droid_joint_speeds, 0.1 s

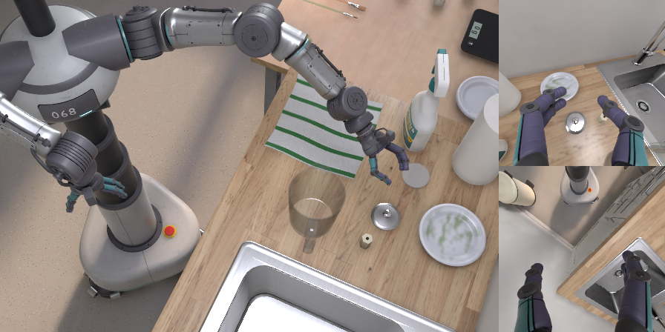R joints 148 -6 40 81 -17 -71 -47, 326 1 300, 0 0 -100, 0 100 0, 83, tips 0 -50 96, 8 49 97, -8 49 97. L joints 129 58 -3 58 55 -10 -5, 433 568 211, 80 33 -50, 38 -92 0, 34, tips 0 23 96, 8 -22 97, -8 -22 97. Torso joints 459. Camera 842 112 1355, -41 15 -90, 34 94 0

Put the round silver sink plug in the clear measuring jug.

[0.02, 0.00, -0.01, -0.02, 0.02, -0.03, -0.02, 0.00, 0.000, 0.000, 0.000, 0.000, 0.000, 0.000, 0.000, 0.000, 0.000, 0.05, -0.03, -0.07, 0.02, 0.02, -0.02, 0.02, 0.59, 0.000, 0.000, 0.000, 0.000, 0.000, 0.000, 0.000, 0.000, 0.000, -0.091]
